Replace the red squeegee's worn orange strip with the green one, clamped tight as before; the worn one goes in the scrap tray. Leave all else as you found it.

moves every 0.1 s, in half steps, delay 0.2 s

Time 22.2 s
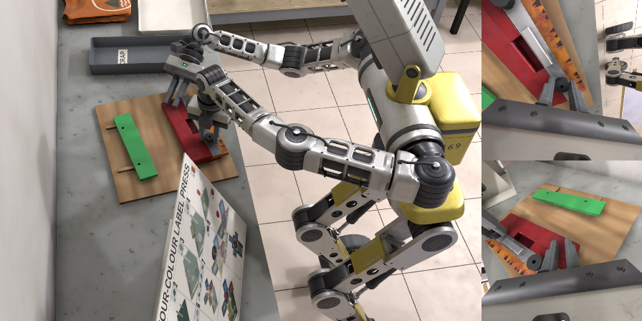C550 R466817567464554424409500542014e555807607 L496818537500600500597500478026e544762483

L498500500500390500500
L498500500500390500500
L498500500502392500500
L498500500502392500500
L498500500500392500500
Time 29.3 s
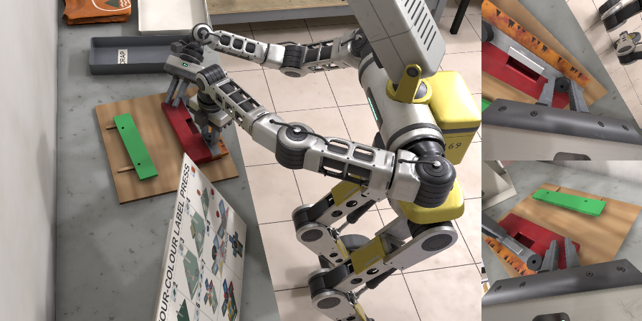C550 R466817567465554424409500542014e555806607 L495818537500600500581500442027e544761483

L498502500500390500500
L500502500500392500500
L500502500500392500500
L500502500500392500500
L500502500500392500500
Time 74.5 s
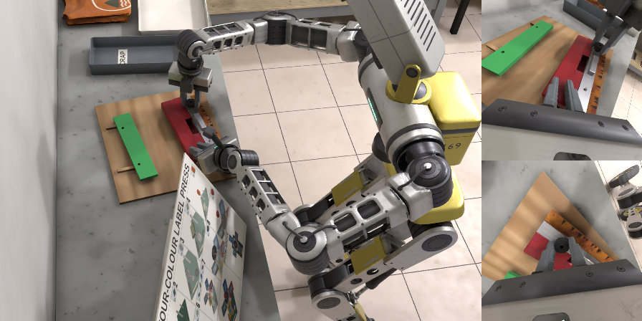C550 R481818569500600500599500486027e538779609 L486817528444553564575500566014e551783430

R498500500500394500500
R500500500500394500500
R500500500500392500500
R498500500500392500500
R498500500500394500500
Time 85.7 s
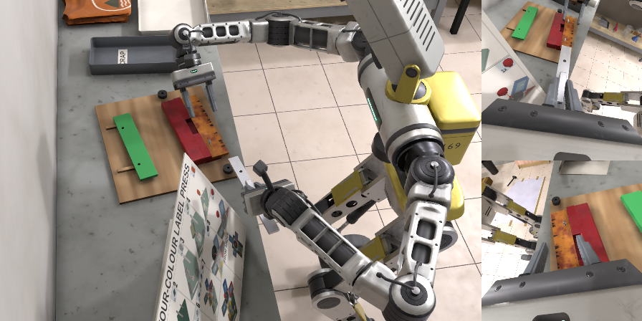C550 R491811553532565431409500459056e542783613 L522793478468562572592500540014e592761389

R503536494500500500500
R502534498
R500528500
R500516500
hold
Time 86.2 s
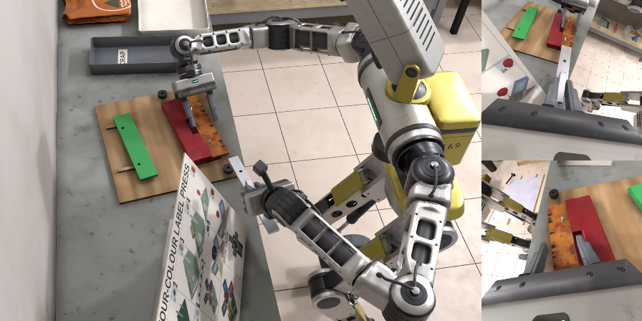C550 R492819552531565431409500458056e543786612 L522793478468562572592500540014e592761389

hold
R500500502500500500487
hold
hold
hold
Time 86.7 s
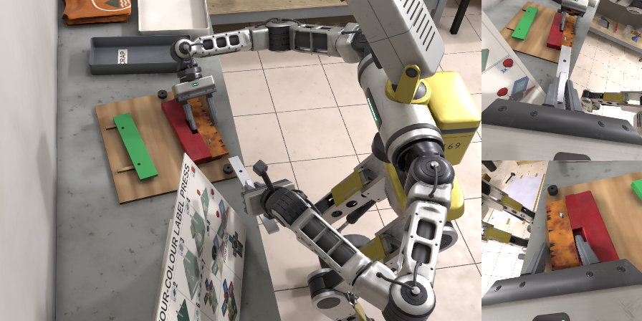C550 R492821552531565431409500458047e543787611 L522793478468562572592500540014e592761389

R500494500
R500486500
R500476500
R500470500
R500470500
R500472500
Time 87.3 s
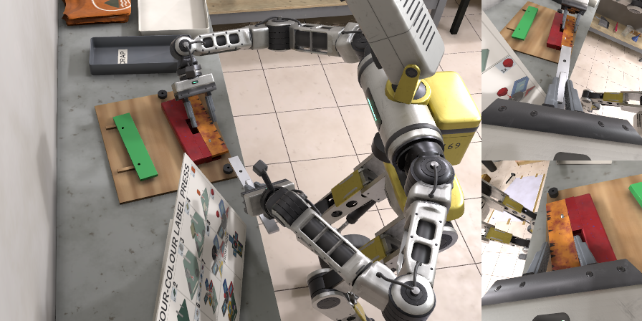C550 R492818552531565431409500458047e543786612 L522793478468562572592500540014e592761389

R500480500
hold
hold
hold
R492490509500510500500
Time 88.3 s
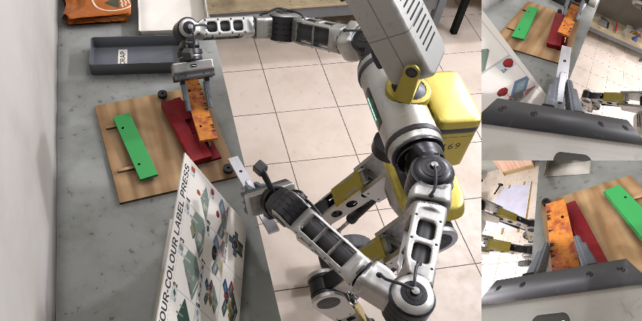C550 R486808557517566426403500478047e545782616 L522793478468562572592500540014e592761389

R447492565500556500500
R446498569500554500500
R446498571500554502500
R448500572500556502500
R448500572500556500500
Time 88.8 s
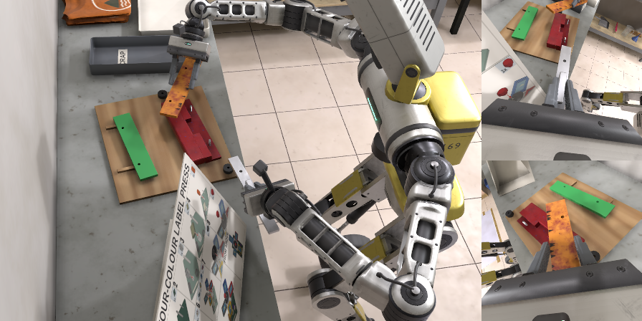C550 R472805575478565428404500529047e554779626 L522793478468562572592500540014e592761389

R449500574500554500500
R449500576500554500500
R449500576502554500500
R449498574502554500500
R451498576500556500500
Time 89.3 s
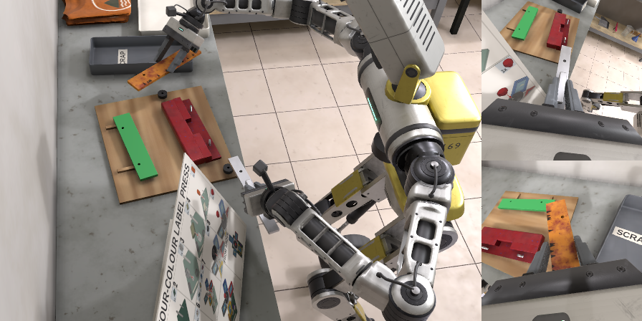C550 R458805596445565448432500573047e560776631 L522793478468562572592500540014e592761389

R455500577500556500500
R455500575500554500500
R461500566500548500500
R467500555500538500500
R478498539500526500500
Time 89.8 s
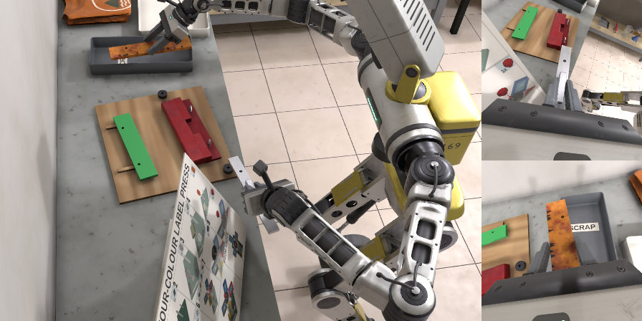C550 R445805616427566482476500597047e558775630 L522793478468562572592500540014e592761389

R488500522500516500500
R494500509500508500500
R500500502500504500500
hold
hold
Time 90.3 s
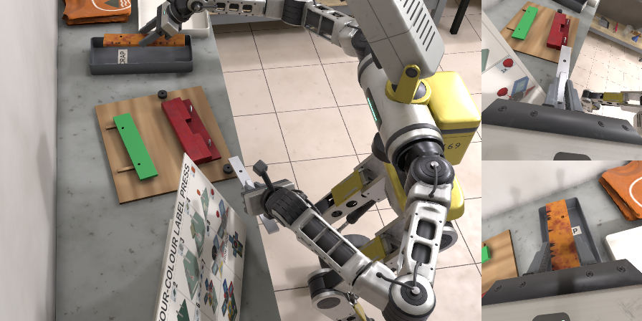C550 R441805624425566496494500600047e554774628 L522793478468562572592500540014e592761389

R497514506500496500500
R492532509500494500500
R493558507
R495574505502496500500
R497568504
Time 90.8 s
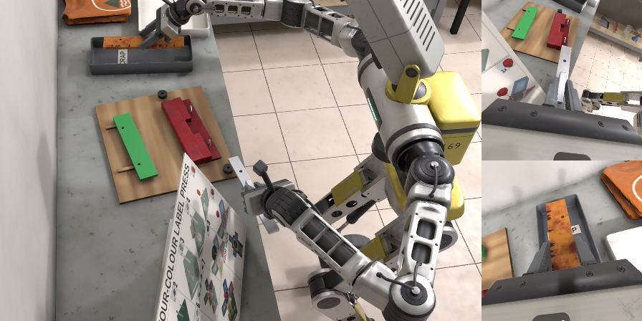C550 R440810625425566494492500600047e554776627 L522793478468562572592500540014e592761389

R500548502
R500528500
R500518500500500500515
R500508500
hold
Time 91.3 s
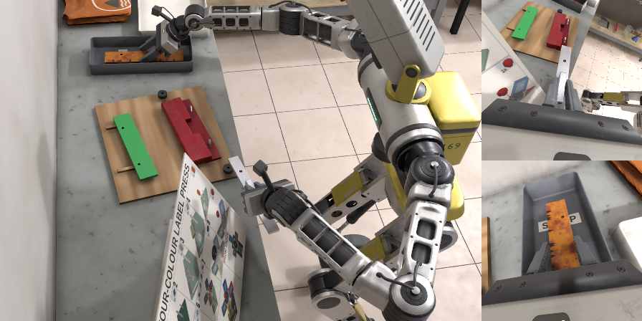C550 R439824625425566493491499600050e552781624 L522793478468562572592500540014e592761389

R502500500
hold
hold
R500500500
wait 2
R500486500 L504482501
R500470500 L508460501
R500446500 L514430503
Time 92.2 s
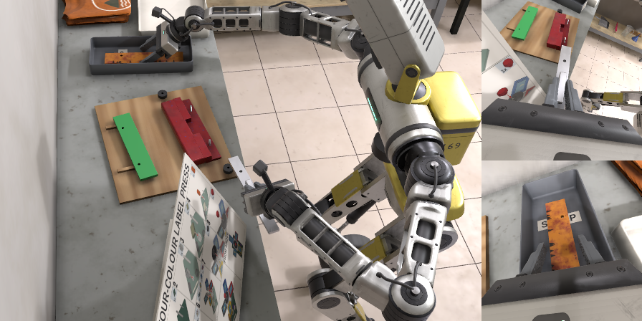C550 R439824625425566493491499600062e552782624 L522793478468562572592500540014e592761389

R500432500 L517412505
R500434500 L515416505
R500446500 L513430505500500500500
R500464498 L509450504
R500478500 L506470501
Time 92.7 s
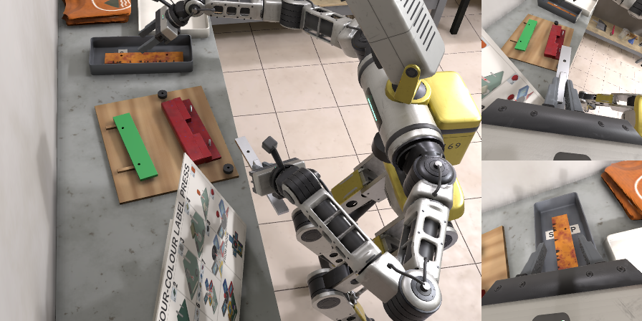C550 R439809625425566493491499600062e553777626 L526773479468562572592500540014e592756389

R500490500 L502486500
hold
hold
hold
B502500504
B507500517
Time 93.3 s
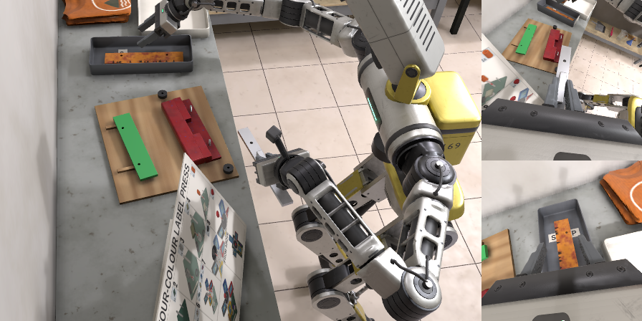C550 R439805625425566493491499600062e553775626 L527768479468562572591500540014e592754389

B513500535
R497502495 B519501550
R497500495 B524502560
L501498496 B526502564
R498500498 B524501562
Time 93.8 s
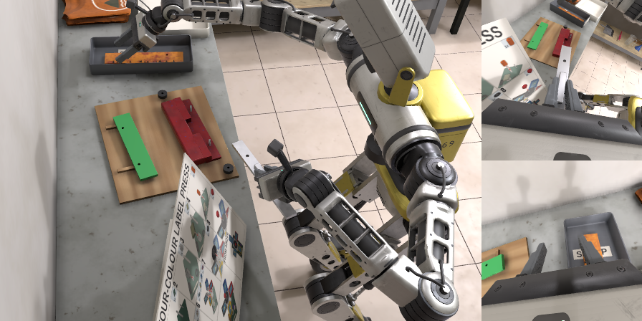C550 R422805602426566484479500598062e538775619 L526768467460562568586500551014e599754386

B521501554
R502498502 L502498502 B516501542
R501500504 B509500525
hold
R503498507 L501498504
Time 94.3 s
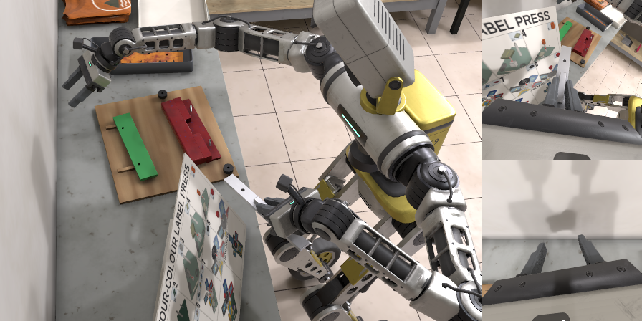C550 R397805557431566470460499592062e506775595 L526768446447562558574500567014e616754382

hold
R500500500
hold
hold
R500480500
R502458498500498500500
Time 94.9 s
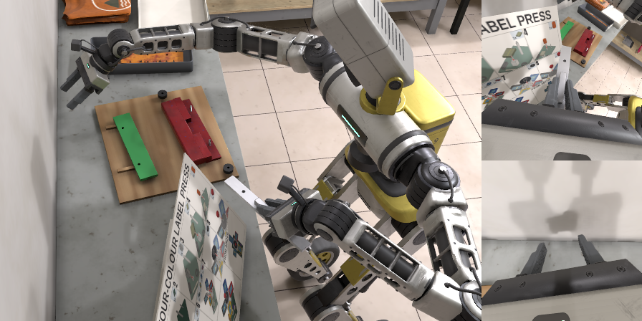C550 R397805557431566470460499592062e504775594 L526768447447562558574500567014e617754382

R511446494500490500500
R521450486500478500500
R537478474500462500500
R551508465500450500504
R558524464498444500500
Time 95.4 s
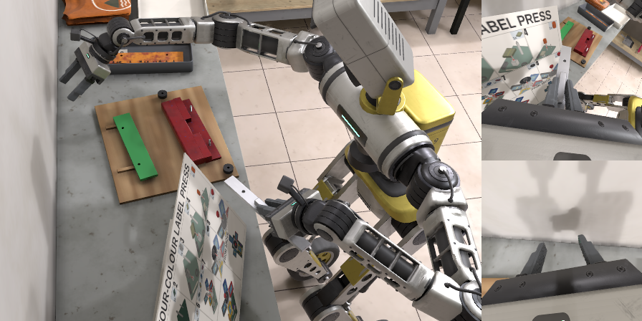C550 R399795556433566464452499588062e504771596 L526768446447562558574500567014e617754382

R558524462498442502500
R560524464500442502500
R560524464500444500500
R562524465498444500500
R561524467498442500500
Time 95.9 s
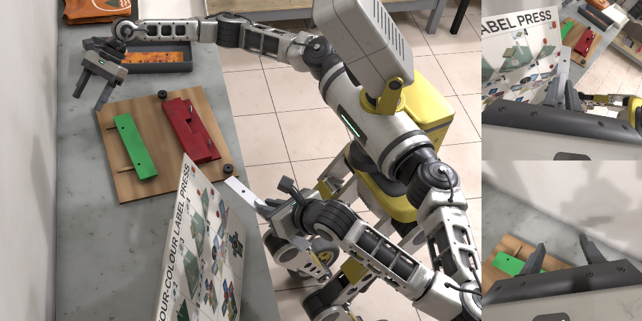C550 R415800546459565436415499553066e507774598 L526768446447562558574500567014e617754382

R561524469500442500500
R561524469500444500500
R562524471500444500500
R562524473498444500500
R553522475500450500500
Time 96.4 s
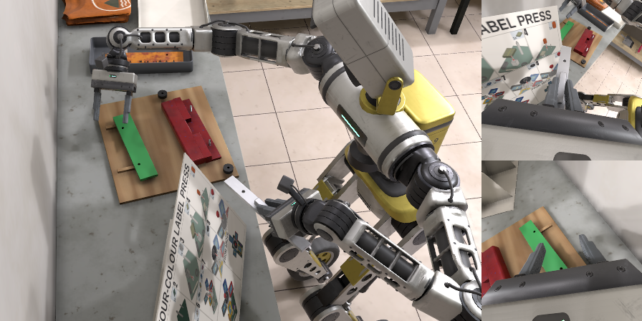C550 R431806537498564423400500503066e503777592 L526768446447562558574500567014e617754382

R544516482500460500500
R531510487500472498500
R520508494500482498500
R509504496
R502502500500498500500
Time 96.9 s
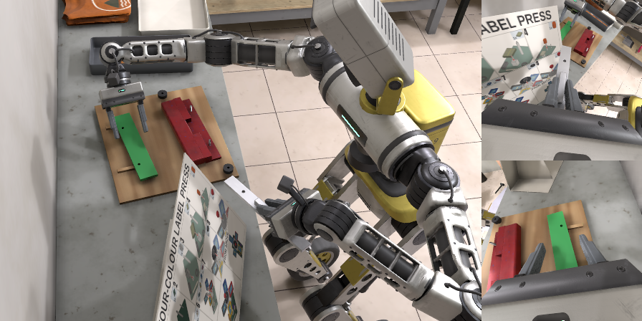C550 R445811531529564429407500462066e500779583 L526768446447562558574500567014e617754382

hold
hold
R500510498500500500497
R500522498
R500532500
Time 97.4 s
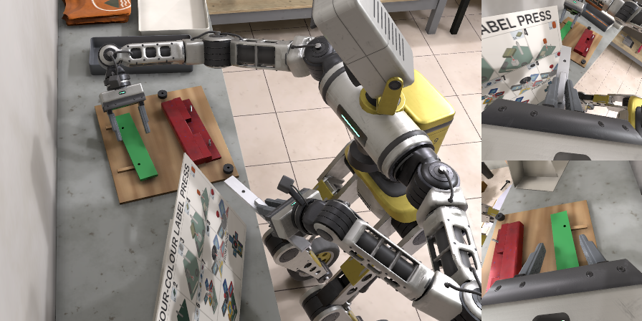C550 R446812531532564430409500459066e499779582 L526768446447562558574500567014e617754382

R500536500
R500532500
R500524500
R500512500
hold
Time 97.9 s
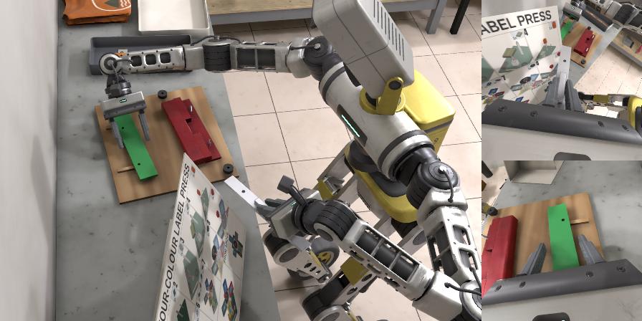C550 R446819531532563430409500458063e499781581 L526768446447562558574500567014e617754382

R500500500
R500500500500500500480
hold
hold
hold
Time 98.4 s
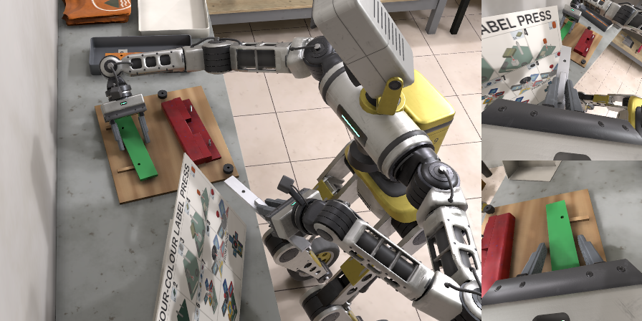C550 R446821531532563430409500458047e499782580 L526768446447562558574500567014e617754382

R500494500500500500495
R502484500
R500470500
R500458502
R500458502
R500470500
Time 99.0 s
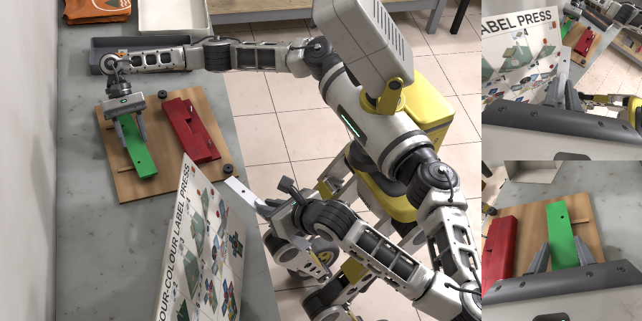C550 R446818531532564430409500459047e499781581 L526768447447562558574500567014e617754382

R500484498
R500494500
hold
hold
hold
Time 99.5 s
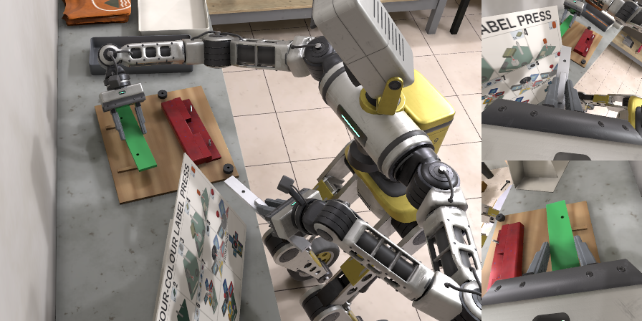C550 R446811531532564430409500458047e499778582 L526768446447562558574500567014e617754382

R502484500
R502470500
R500468500
R500476500
R500486500
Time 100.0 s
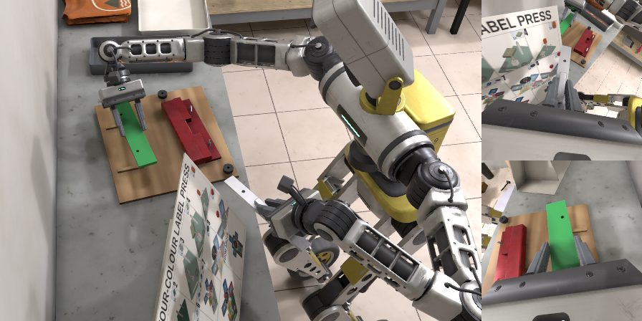C550 R446807531532564430409500459047e499777583 L526768447447562558574500567014e617754382

hold
hold
hold
B498500496
B495500484
B490500467
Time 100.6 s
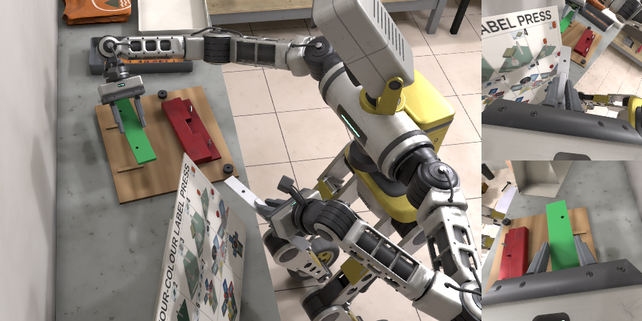C550 R446805531532563430409500459047e499776583 L526768447447562558574500567014e617754382

R501498504 B486501451
R501498504 L499498504 B482501440
B480501435
R500500502 B480501436
B482501441
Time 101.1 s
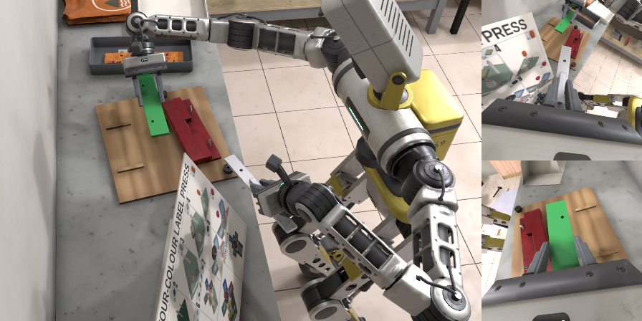C550 R458805559520564425403500474047e515776599 L523768463457562566584500554014e604754383

B485501450
R500500498 B490501464
L500498498 B495500482
R499500496 L501500496
R499500496502498500500
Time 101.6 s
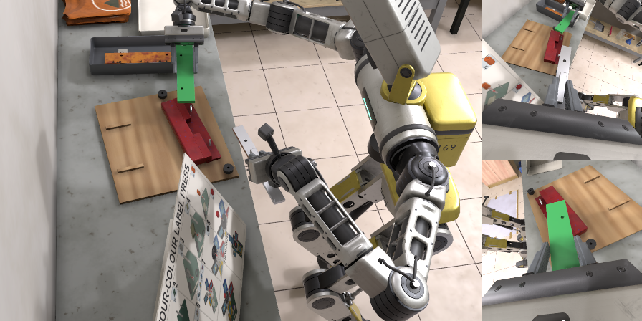C550 R477805588506563423400500492047e543776618 L523768481470562573593500538014e586754389

hold
R500500500500500500500
hold
hold
R501500496
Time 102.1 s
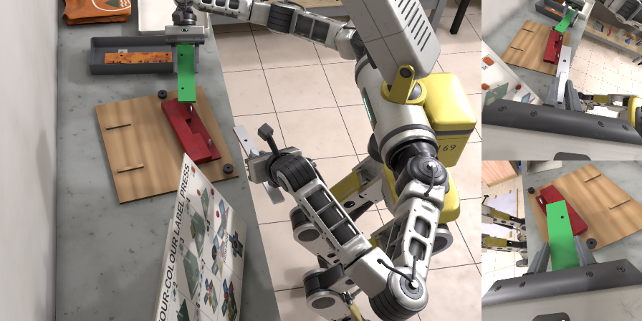C550 R476805588506564423400500492047e544776618 L523768481470562573593500538014e586754389

R508504481500494500500
R517508463500490500500
R529514434500482500500
R539518414500476500500
R543522402500474500500
